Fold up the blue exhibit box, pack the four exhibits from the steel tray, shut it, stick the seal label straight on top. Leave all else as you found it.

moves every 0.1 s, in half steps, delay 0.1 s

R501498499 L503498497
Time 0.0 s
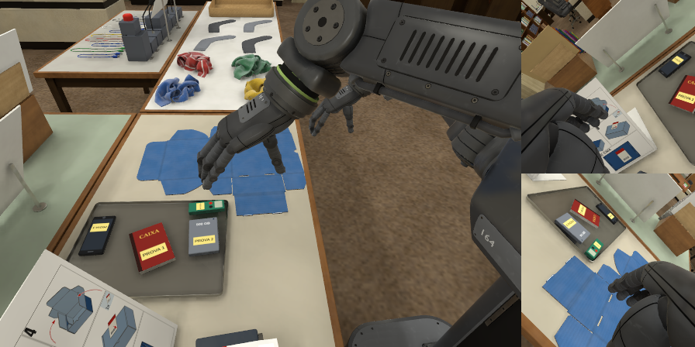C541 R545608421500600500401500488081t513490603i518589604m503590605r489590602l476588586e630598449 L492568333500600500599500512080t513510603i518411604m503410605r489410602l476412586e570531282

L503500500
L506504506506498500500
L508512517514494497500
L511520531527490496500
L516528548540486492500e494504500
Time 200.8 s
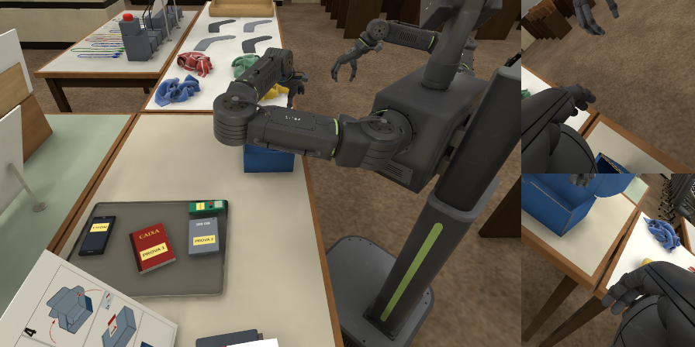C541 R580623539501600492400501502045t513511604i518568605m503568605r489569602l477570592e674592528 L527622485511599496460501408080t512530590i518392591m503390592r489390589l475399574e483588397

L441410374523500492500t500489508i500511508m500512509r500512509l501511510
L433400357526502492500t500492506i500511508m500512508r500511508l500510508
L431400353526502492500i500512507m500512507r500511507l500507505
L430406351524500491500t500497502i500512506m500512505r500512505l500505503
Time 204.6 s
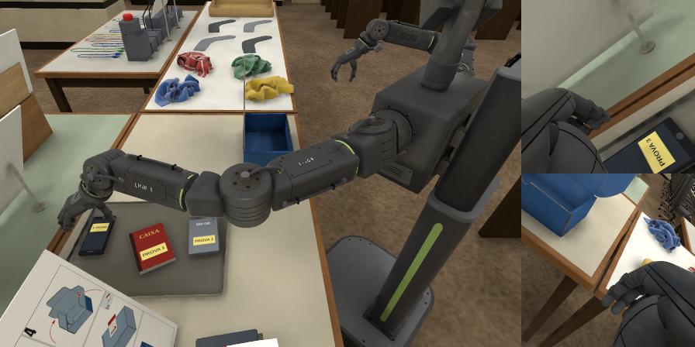C541 R580623539501600492400501502045t513511604i518568605m503568605r489569602l477570592e674592528 L395643375498600508599501513078t512506604i518416606m503415605r489415602l477416588e492600353

hold
hold
hold
L504524507500504500500
L504550516500508500500
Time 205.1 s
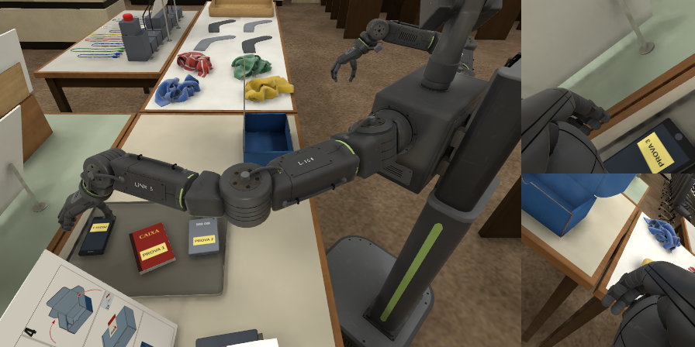C541 R580623539501600492400501502045t513511604i518568605m503568605r489569602l477570592e674592528 L395643376498600508599501513078t512506604i518416606m503415605r489415602l477416588e492600353

L504566518500510500500
L504564516500510500500
L504550510
L503536506
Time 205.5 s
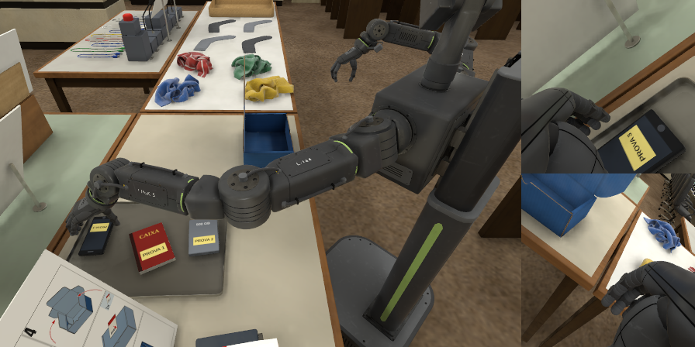C541 R580623539501600492400502502045t513511604i518568605m503568605r489569602l477570592e674592528 L395653379498600508600501508078t512506604i518416606m503415605r489415602l477416588e491603354

L503524503
L501518501
hold
hold
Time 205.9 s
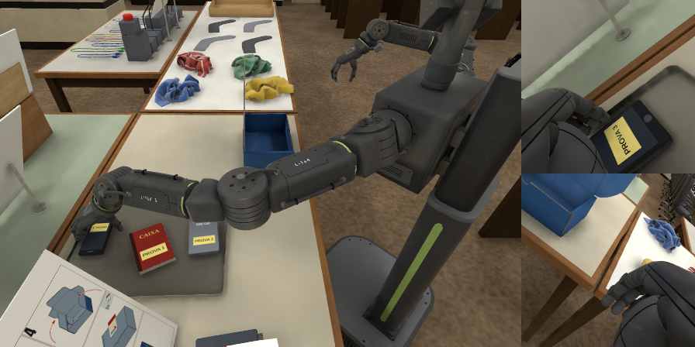C541 R580623539501600492400501502045t513511604i518568605m503568605r489569602l477570592e674592528 L395658379498600508600501507078t512506604i518415606m503415605r489415602l477416588e491605355

hold
hold
Lt500495500i500503500m500505500r500505500l500504502
hold
Lt500495500i500499500m500505500r500505500l500504502
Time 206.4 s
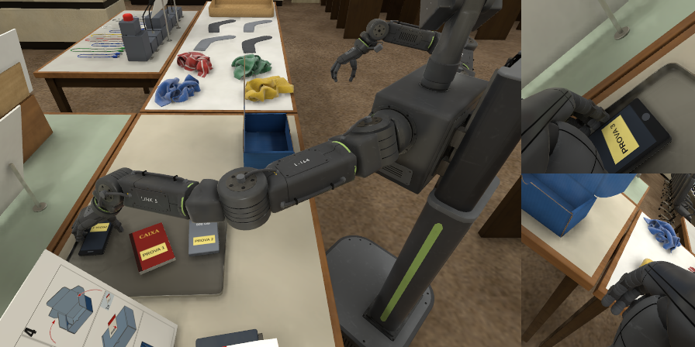C541 R580623539501600492400501502045t513511604i518568605m503568605r489569602l477570592e674592528 L395658379498600508600501507071t512502605i518418606m503418605r489418602l477419589e491605355

Lt500495500m500505500r500505500l500504502
Lt500495500m500505500r500506500l500504502
Lt500495500i500499500m500505500r500506500l500504501
Lt500495500i500498499m500505500r500505500l500504501
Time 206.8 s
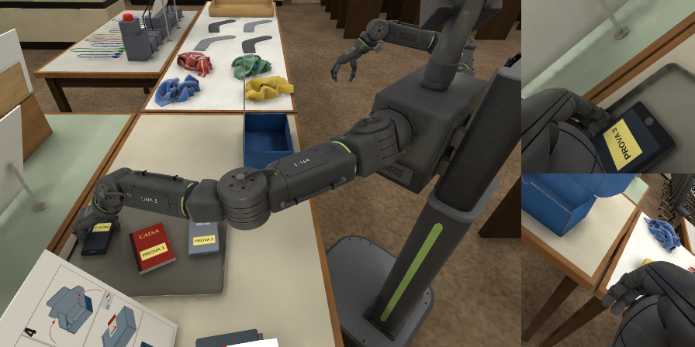C541 R580623539501600492400501502045t513511604i518568605m503568605r489569602l477570592e674592528 L395658379498600508600501507065t512497604i518415606m503423605r489424602l477424592e491605355

Lt500495500m500505500r500505500l500505500
Lt500495500m500505500r500505500l500502499
Lt500499500m500501500r500498500l499498499
Lt500491500i500501500m500501500l499493498
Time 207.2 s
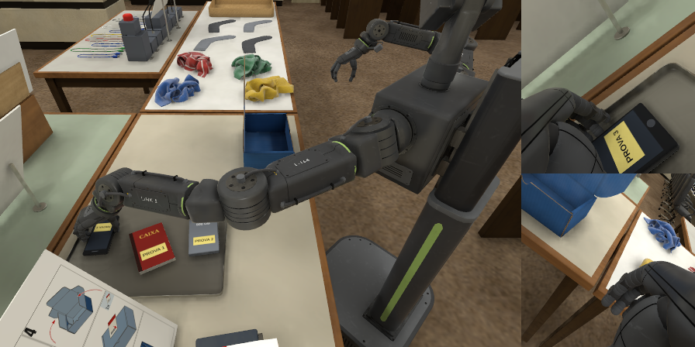C541 R580623539501600492400501502045t513511604i518568605m503568605r489569602l477570592e674592528 L395658379498600508600501507060t513495604i518416606m503426605r489426602l477429592e491605355

Lt501483499i500505502m500503500
Lt501478497i499508501m500506499r501500500
Li500506501m500509499r501503500
Lt500482497i500506500m501514498r501505500l501502501
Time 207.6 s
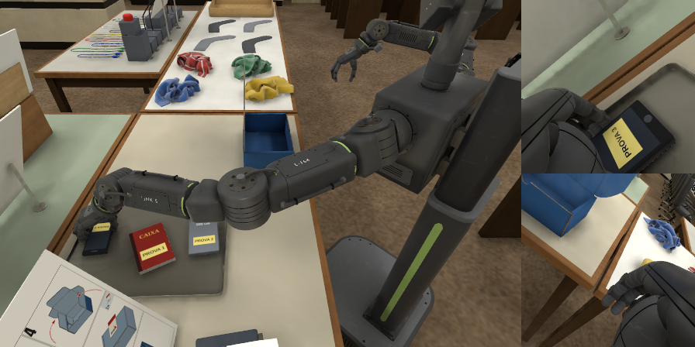C541 R580623539501600492400501502045t513511604i518568605m503568605r489569602l477570592e674592528 L395658379498600508600501507053t514488604i517422607m503424605r489424602l476423591e491605355

Lt499482497i500507500
Lr500505500
Li500505501r500505500l500501500
hold
hold
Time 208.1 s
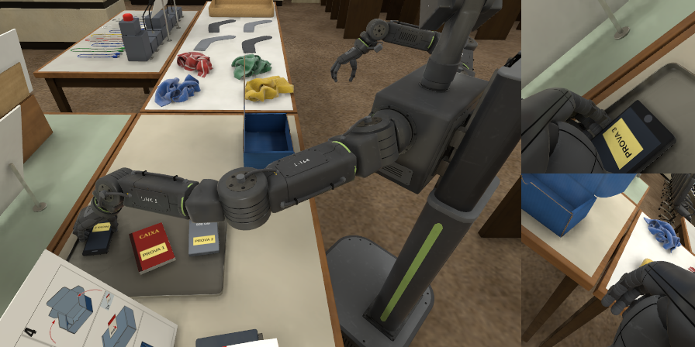C541 R580623539501600492400501502045t513511604i518568605m503568605r489569602l477570592e674592528 L395658379498600508600501507053t514489605i518423607m503425605r489425602l477426592e491605355

L503476500
L504452502
L514416503t498481497
L530394505500502500500
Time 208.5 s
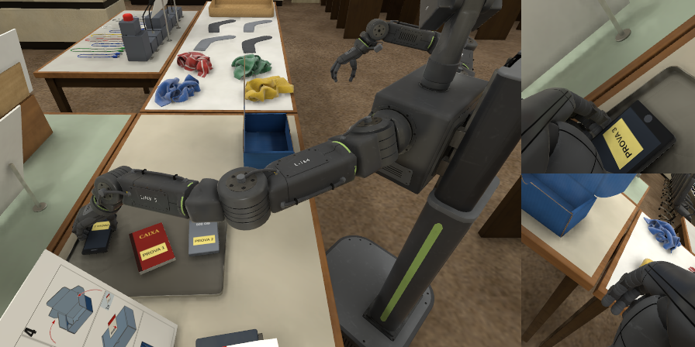C541 R580623539501600492400502502045t513511604i518568605m503568605r489569602l477570592e674592528 L395654379498600508600501507053t514489605i518423607m503425605r489425602l477426592e491603353

L558390508500508500500
L587400513500516500500
L616426520500524500500
L637448524501532499500t497480496i500504500e574464407
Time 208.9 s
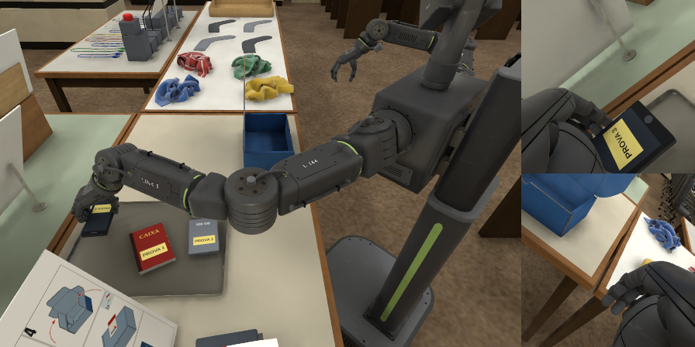C541 R580623539501600492400502502045t513511604i518568605m503568605r489569602l477570592e674592528 L404638381498600508600502502053t513490605i518423607m503425605r489425602l477426592e498596342

L651468528500536497500e578472411
L656478528502538496500e581476423
L658482529502540496500
L658484529502540496500
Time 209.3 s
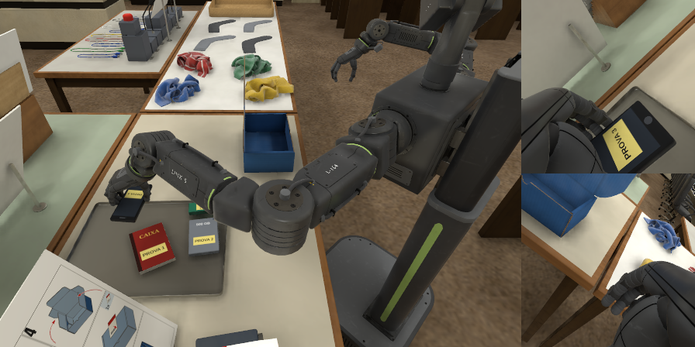C541 R580623539501600492400502502045t513511604i518568605m503568605r489569602l477570592e674592528 L427632386499600508599502483053t512490604i518424607m503425605r489425602l477426592e511592329

L658482529500540497500
L649482529500538497500
L608488521502528496500
L563494511
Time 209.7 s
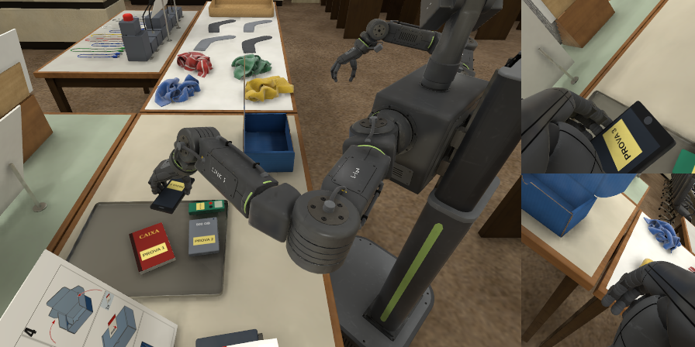C541 R580623539501600492400502502045t513511604i518568605m503568605r489569602l477570592e674592528 L452630390501600508593502463053t512490604i518424607m503425605r489425602l477426592e524589321

Lt500480497
hold
hold
hold
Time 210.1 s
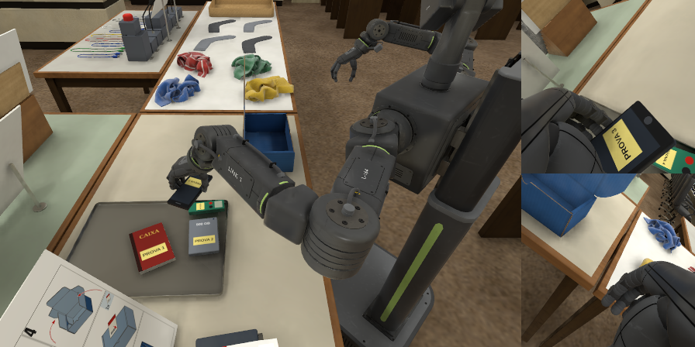C541 R580623539501600492400502502045t513511604i518568605m503568605r489569602l477570592e674592528 L457629391503600508591501459053t512490604i518424607m503425605r489425602l477426592e525588320

hold
hold
L501498501 B500500501
L500498506500502500500 B500499503
L498498507 B501498505
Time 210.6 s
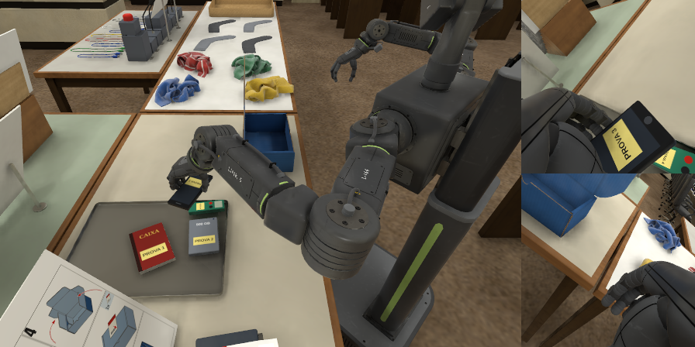C541 R580623539501600492400501502045t513511604i518568605m503568605r489569602l477570592e674592528 L457629391503600509591501459053t512490604i518424607m503425605r489425602l477426592e525588320

L497498511499504501500 B501498506
L495498515500504503500 B501498508
L495498518501506501500 B501497510
L494496520501506501500 B501496512
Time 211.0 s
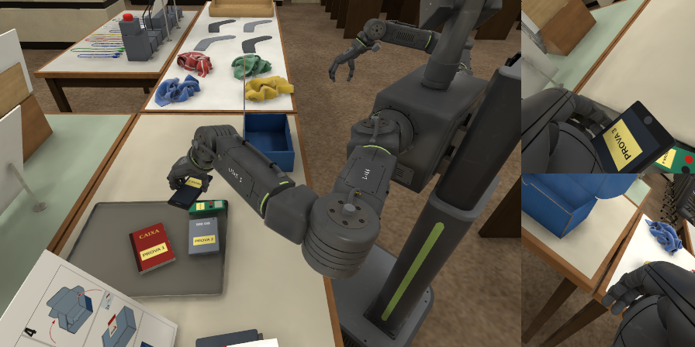C541 R577623539502600492400502499045t513511604i518568605m503568605r489569602l477570592e672592531 L457630391503600508591501459053t512490604i518424607m503425605r489425602l477426592e526589320

L494496525500506500500 B501495514
L492496530500508500500 B502495515
L489498532500508500500 B502495517
L486500535500510500500 B502495518
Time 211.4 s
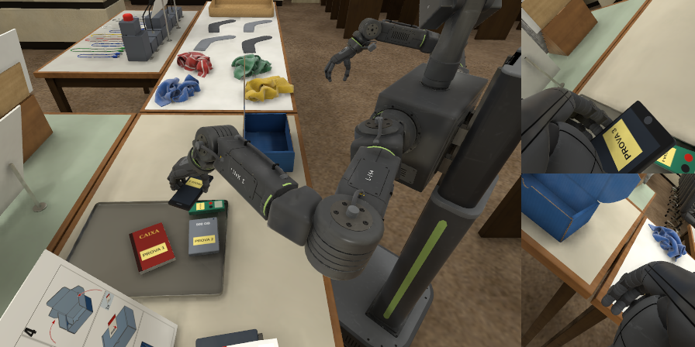C541 R573623539502600492400501495045t513511604i518568605m503568605r489569602l477570592e667592535 L457629391503600508591501459053t512490604i518424607m503425605r489425602l477426592e527589321

L488500536500510500500 B502494520
L488498539501510501500t501480497r500504500 B503493520
L488496542501510501500 B503493522
L486496544500510503500 B503493523
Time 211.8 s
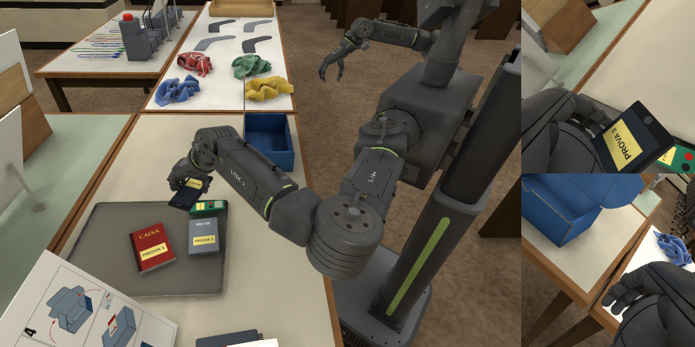C541 R567623540502600492401501489045t513511604i518568605m503568605r489569602l477570592e661592541 L457629390503600509591501459053t513490604i518424607m503425605r489425602l477426592e528591321

L485498545500512500500 B503493524
L485498545500512500500 B503492524
L485498548500512500500 B503492524
L485498551500512500500 B503492525
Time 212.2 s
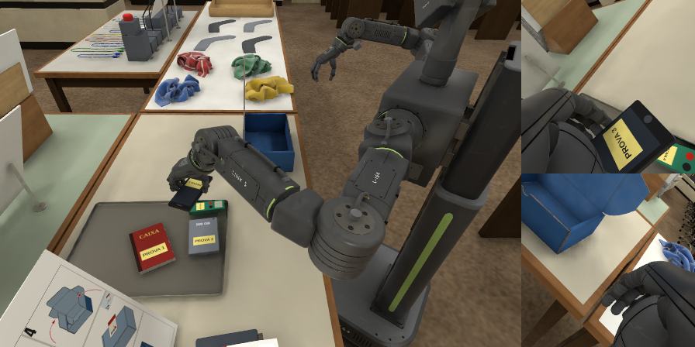C541 R559623539503600492402502482045t513511604i518568605m503568605r489569602l477570592e654592547 L457629390503600509592501460053t513490604i518424607m503425605r489425602l477426592e529592322

L485498551501514501500 B503492525
L483498549501514501500 B503492525
L483498549500514503500 B503492525
L483498549499512501500 B503492525
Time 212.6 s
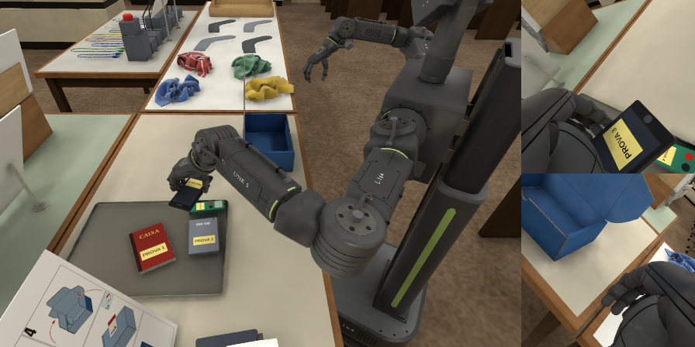C541 R551623539503600493403502475045t513511604i518568605m503568605r489569602l477570592e645592554 L457629390503600509591501459053t513490604i518423607m503425605r489425602l477426592e530594324

L483498549500512500500t498480497 B503493525
L485496548500512500500 B503493524
L485496545501512501500 B502493523
L486498544501512501500 B502493522
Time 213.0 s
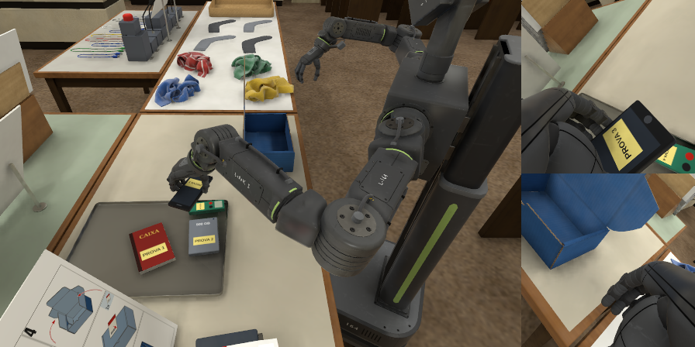C541 R544623537504600493405502468045t513511604i518568605m503568605r489569602l477570592e636592559 L457629390503600508591501460053t513490605i518424607m503425605r489425602l477426592e531596326

L488498542501512501500 B503493521
L486498541500510500500 B503493520
L486498541500510500500 B502494519
L488498536499508501500 B502495518
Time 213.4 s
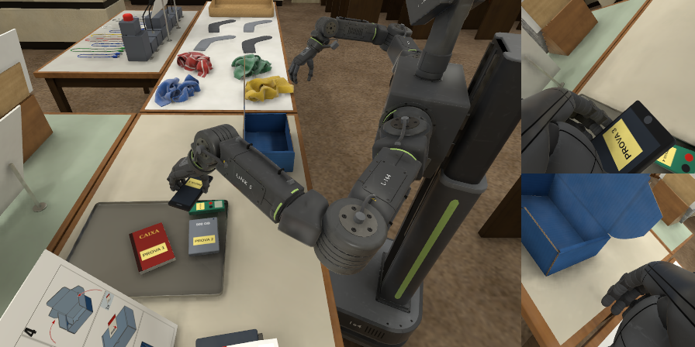C541 R538623536504600493407502463045t513511604i518568605m503568605r489569602l477570592e629592563 L457629391503600509591501459053t512490605i518424607m503425605r489425602l477426592e533598327

L491498531500508503500 B502495517
L491498528501508501500 B502495515
L492498527500508500500 B501496513
L494496525500506500500 B501496511
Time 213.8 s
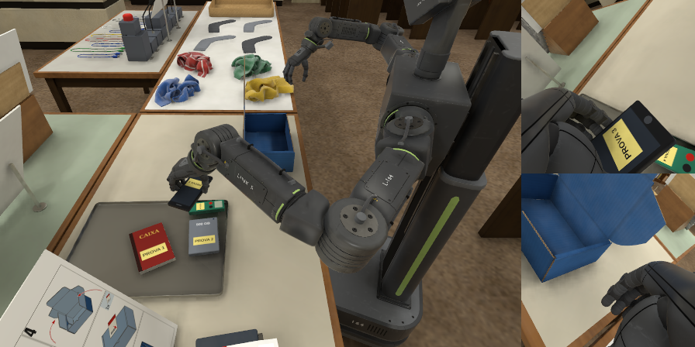C541 R534623534505600493409501458045t513511604i518568605m503568605r489569602l477570592e623592565 L457629390503600509591501459053t512490605i518424607m503425605r489425602l477426592e533599329

L495498521500506500500 B501497510
L495498515 B501498508
L495498513 B501498506
L498498507500502500500 B501498504
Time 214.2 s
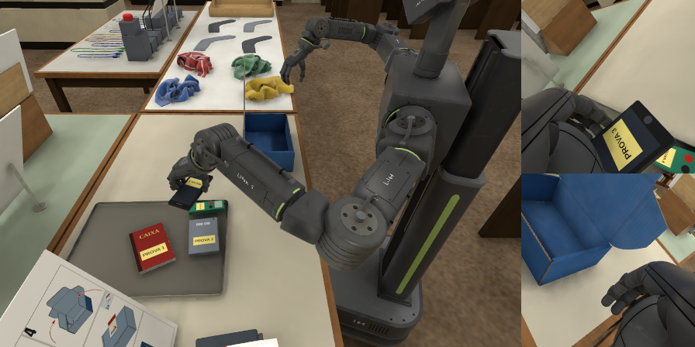C541 R531623533505600493410502456045t513511604i518568605m503568605r489569602l477570592e620592567 L457629391503600509591501459053t512490605i518424607m503425605r489425602l477426592e534599330

hold
hold
hold
L508498500500504500500
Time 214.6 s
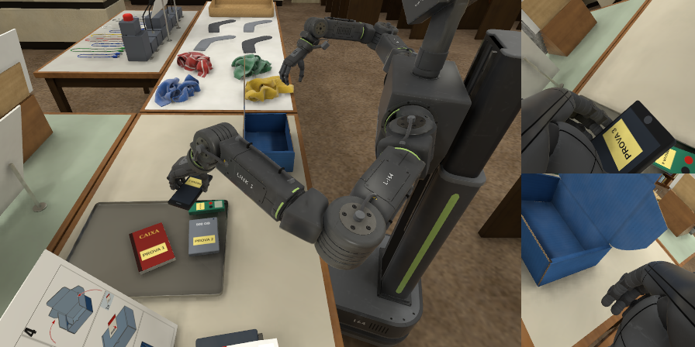C541 R531623533505600493410501456045t513511604i518568605m503568605r489569602l477570592e620592567 L457629391503600509591501459053t512490605i518424607m503425605r489425602l477426592e533600330

L542500507500526500500
L583500515500550500500
L614500521500568500500
L630500526501578501500
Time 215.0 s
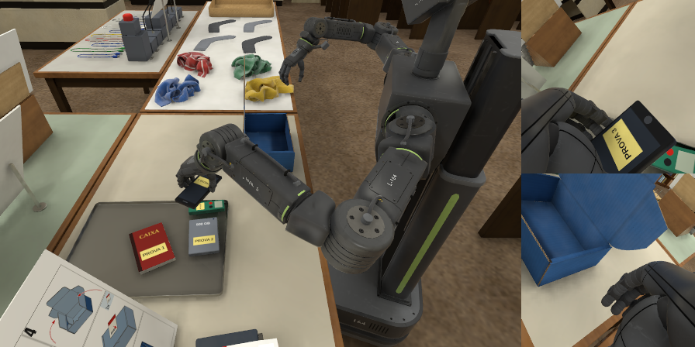C541 R531623533505600493410501456045t513511604i518568605m503568605r489569602l477570592e620592567 L466630393504600507581501441053t512490605i518424607m503425605r489425602l477426592e538599327

L636502533500582500500
L639502541501582499500
L639500558501578499500
L637500574501574499500
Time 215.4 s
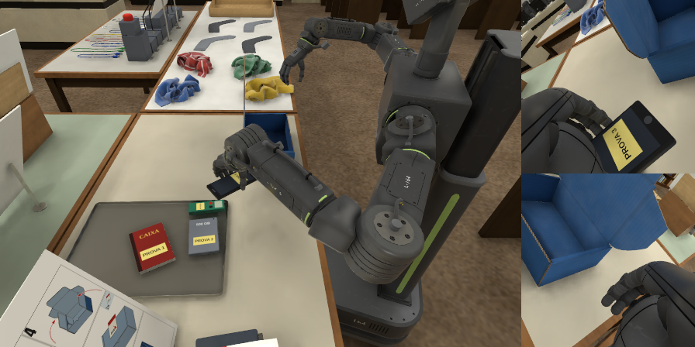C541 R531623533505600493410501456045t513511604i518568605m503568605r489569602l477570592e619592567 L488630400506600505547501412053t512490605i518424607m503425605r489425602l477426592e545597323

L629500595501564499500
L618500612500554497500
L596500627500542497500e414524560
L575500642500534497500e391530585
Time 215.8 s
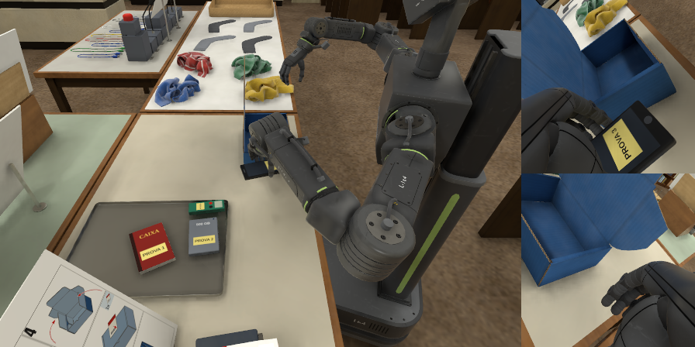C541 R531623533505600493410501456045t513511604i518568605m503568605r489569602l477570592e619592567 L507631416508600502517501401053t512490605i518424607m503425605r489425602l477426592e538599327

L543500655501522499500e377530615
L516500664e375528639
L496500670501506501500e385522654
L488502672e400516665
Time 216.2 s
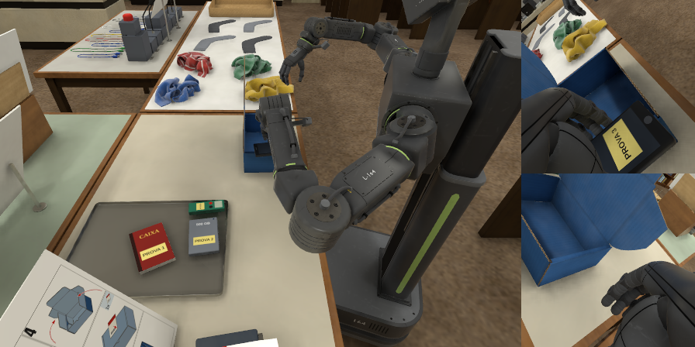C541 R531623534505600493410502456045t513511604i518568605m503568605r489569602l477570592e619592567 L511631442509600501507500400053t512490605i518424607m503425605r489425602l477426592e518604346

L483504671e420512662
L482514661e440510657
L484542623
L488576578
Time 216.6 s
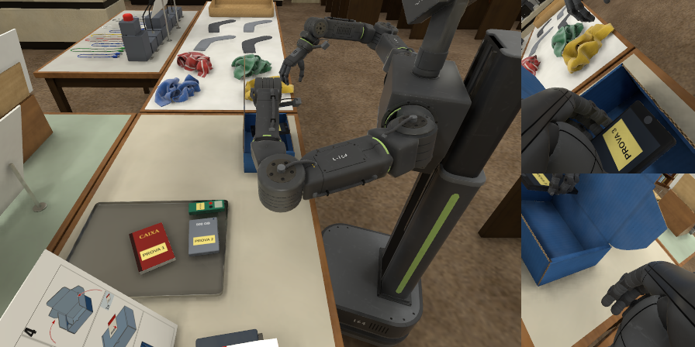C541 R531623534505600493410501456045t513511604i518568605m503568605r489569602l477570592e620592567 L508633467509600501506500400053t512490605i518424607m503425605r489425602l477426592e507606371

L493602537
L497610514
L500596503
L501576501
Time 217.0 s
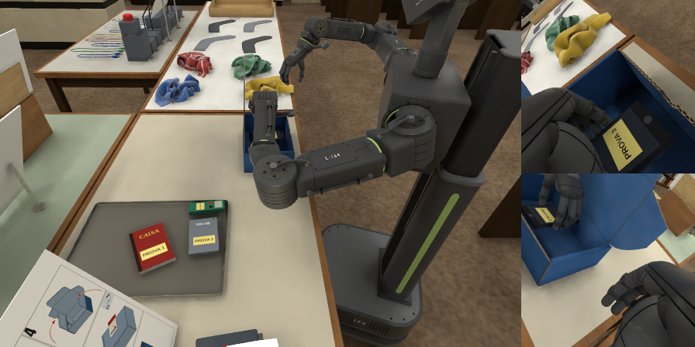C541 R531623534505600493410501456045t513511604i518568605m503568605r489569602l477570592e620592567 L507650472509600501506501400053t512490605i518423607m503425605r489426602l477426592e508614375

L501552499
L501536499
L500522497
L500512497
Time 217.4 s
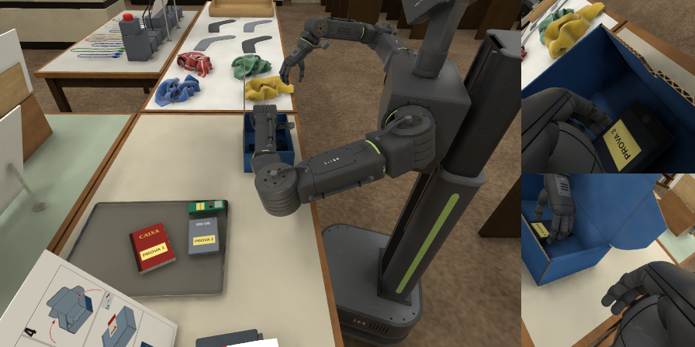C541 R531623534505600493410501456045t513511604i518568605m503568605r489569602l477570592e620592567 L507657473508600502506501400053t512490605i518423607m503425605r489426602l477426592e509618374

hold
hold
L501500499t501480497r500504500
hold
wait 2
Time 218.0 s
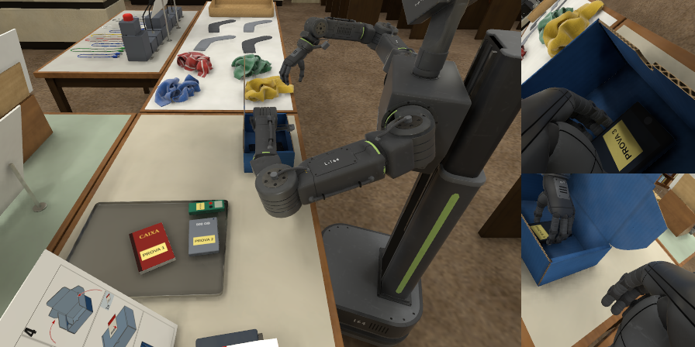C541 R531623534505600493410501456045t513511604i518568605m503568605r489569602l477570592e620592567 L507658473508600502506501400053t512490605i518423607m503425605r489426602l477426592e509618374

hold
L502500496
L500502494
hold
L502500496
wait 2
Lt500485498i500503501m500509500r500503500
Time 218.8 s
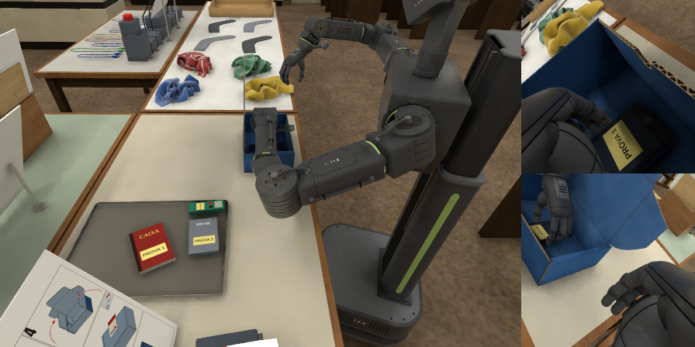C541 R531623534505600493410501456045t513511604i518568605m503568605r489569602l477570592e620592567 L507658472508600502506501400053t512490605i518423607m503425605r489426602l477426592e509618374

Lt500495500i500501500m500503500r500501500
Lt500501500i500499500m500499500r500499500
Lt500501500i500499500m500499500r500499500
Lt500502500i500498500m500498500r500498500l500499500
Lt500502500i500498500m500498500r500497500
Lt500507500i500494499m500495500r500494500l500494498
Lt500515500i500486495m500490500r500490500l500491496
Lt500519497i500483492m500485498r500486499l500488494
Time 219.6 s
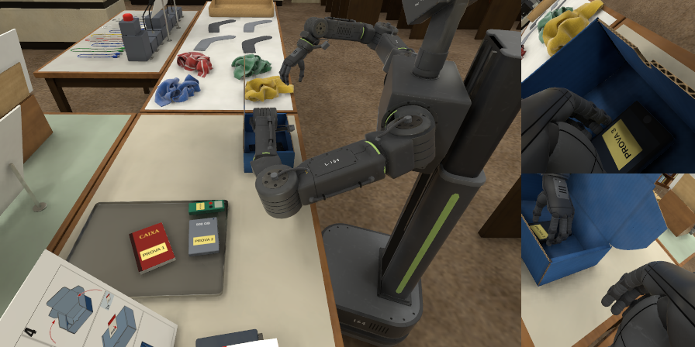C541 R531623534505600493410501456045t513511604i518568605m503568605r489569602l477570592e620592567 L507658472508600502507501400065t512496605i518417606m503420605r489420602l477422591e509618374

Lt500519494i500480489m500483495r501484496l500488493
Lt499515493i500482487m500487494r501488495l499486491
Lt500509495i500488491m500493496r501492496
Li500494495r500496498
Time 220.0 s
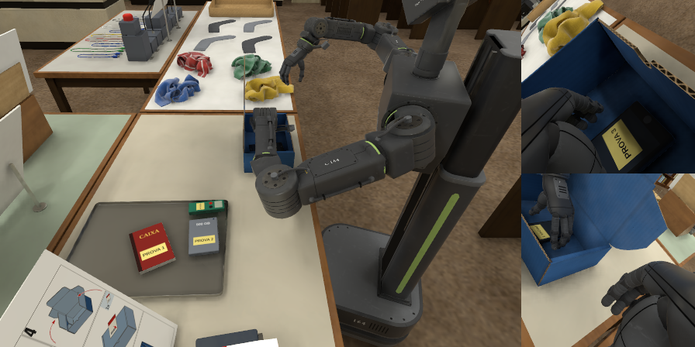C541 R531623534505600493410501456045t513511604i518568605m503568605r489569602l477570592e620592567 L507658472508600502507501400080t512519599i518395595m503401600r490402597l476406581e509618374

Li500501500
Li500504503l500499499
Lt500500499i500506504
Li500505503
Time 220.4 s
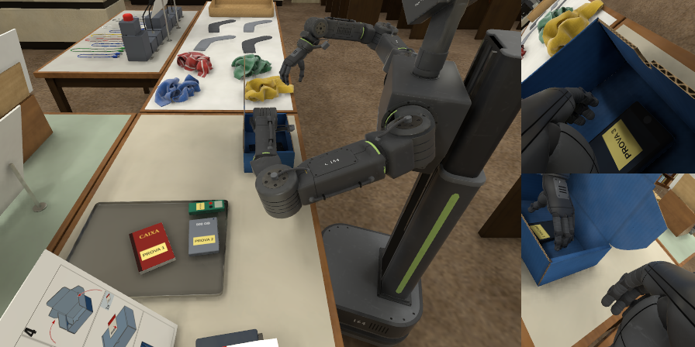C541 R531623534505600493410501456045t513511604i518568605m503568605r489569602l477570592e620592567 L507658472508600502507501400080t513521598i518396595m503401600r490401597l476404580e509618374

Li500504503
L501492499t501500501
L501454499
L503408497t500500501e487452501
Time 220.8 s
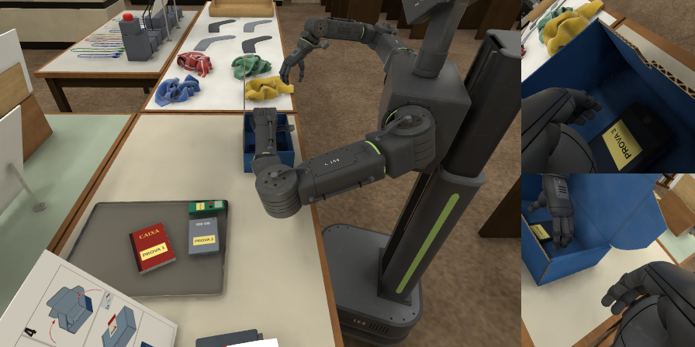C541 R531623534505600493410501456045t513511604i518568605m503568605r489569602l477570592e620592567 L507658472508600502507501400080t513520598i517401599m503401600r490401597l476405580e509618374

L506372492t499500500
L509364478
L511388434
L515424383
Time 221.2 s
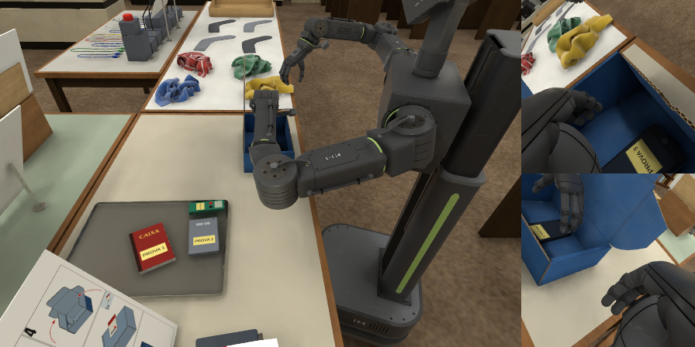C541 R531623534505600493410501456045t513511604i518568605m503568605r489569602l477570592e620592567 L507639471508600502507501400080t513520598i517401599m503401600r490401597l476404580e507608372

L518458342
L518478322
L518488317
L511494315499496499500
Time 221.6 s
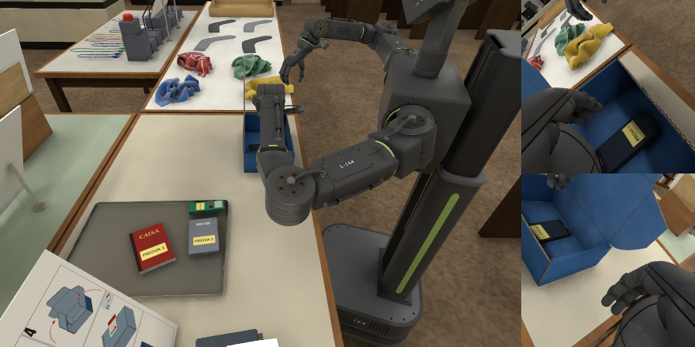C541 R531623533505600493410501456045t513511604i518568605m503568605r489569602l477570592e620592567 L510631447507600503507502400080t512520598i517401599m503401600r490400597l476404580e518605347

L490496319497486497500
L463498325497474497500
L430498337497458497500
L403500349499444499500
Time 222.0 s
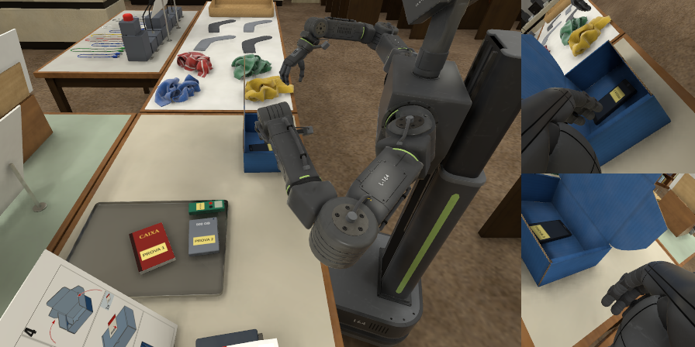C541 R531623533505600493410501456045t513511604i518568605m503568605r489569602l477570592e620592567 L507631418508600503515502401080t512520598i517401599m503401600r490401597l476404580e539599326

L387502367499432499500
L381502384497424500500
L382504405497420500500
L384504422499418501500
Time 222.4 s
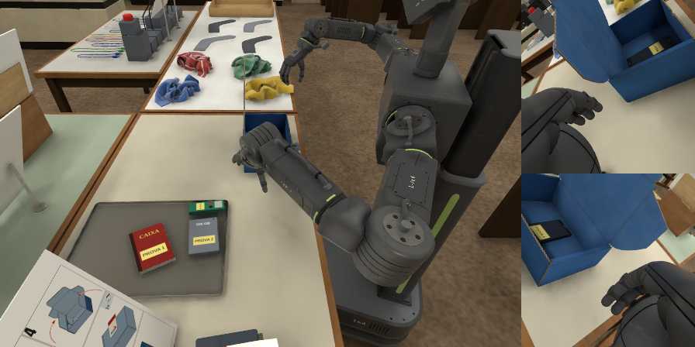C541 R531623533505600493410501456045t513511604i518568605m503568605r489569602l477570592e619592567 L490631398508600506550501413080t512520598i518401599m503401600r490400597l476404580e548596321

L387504434499418501500
L390504442499418501500
L391504447499418501500
L392506448499418501500e456514523
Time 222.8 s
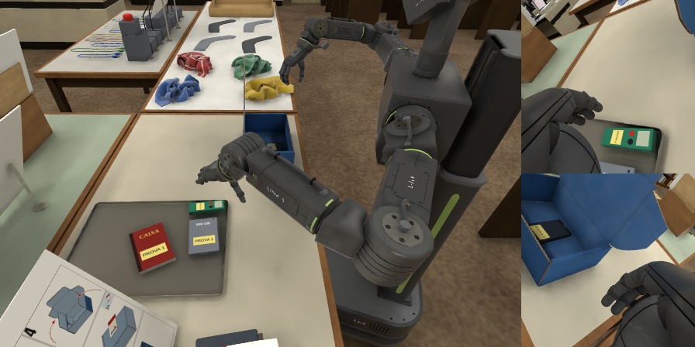C541 R531623533505600493410501456045t513511604i518568605m503568605r489569602l477570592e619592567 L472631387505600508583500444080t512520598i518401599m503401600r490400597l476404580e544598323

L392506448497416503500e450510529
L392506448497416503500e444510537
L391504449497416503500e438516545
L391504449497418503500
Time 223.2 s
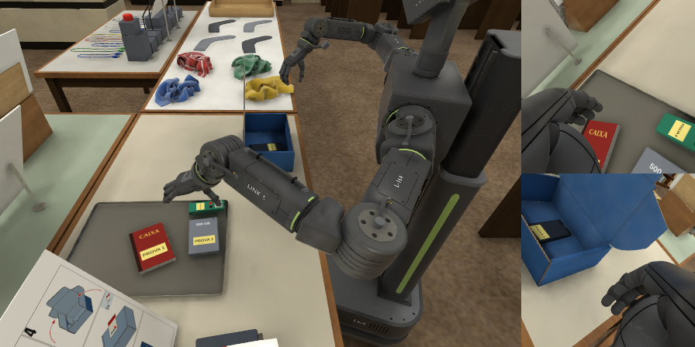C541 R531623533505600493410501456045t513511604i518568605m503568605r489569602l477570592e620592567 L454632379502600509599500486080t512520598i518401599m503401600r490400597l476404580e536599328

L391508449497418503500
L395516451497420503500
L412546460498430504500
L433572467497446503500
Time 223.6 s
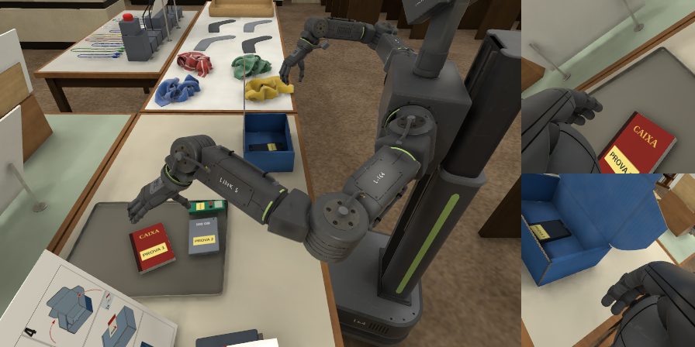C541 R531623533505600493410501456045t513511604i518568605m503568605r489569602l477570592e620592567 L436634371498600509595500530080t512520598i518401599m503401600r490400597l476404580e525602339

L461566479497466503500
L480542488
hold
hold
